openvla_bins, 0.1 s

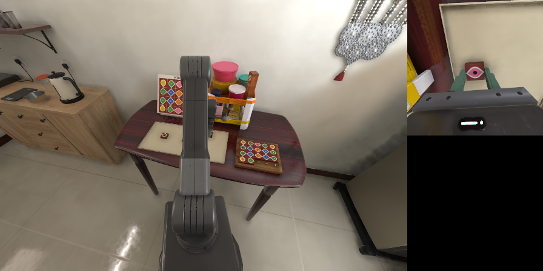R 40 -17 1005, 0 70 71, -16 70 -69, 43. Base. Camera 734, 0 -70 -71

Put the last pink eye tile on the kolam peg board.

128 124 124 128 128 128 79 128 128 128
